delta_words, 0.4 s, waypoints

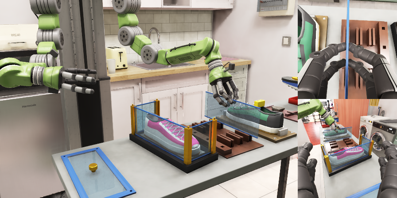R -195 176 877, 98 15 15, 15 0 -99, 126, tips 19 -74 147, 18 74 147, -18 74 147, -18 -74 147. L 319 311 1046, 26 83 -50, -87 -3 -49, 0, tips 18 6 146, 18 -7 146, -18 -7 146, -18 6 146. Base. Camera 448, -1 27 96, 100 2 0

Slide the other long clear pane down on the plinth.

R left 1 tipaway 0t500500500i500500500r500500500 L left 100 up 111 near 46 ccw 3 tipright 1t500471480i500542467m500540469r500460469 B500500500
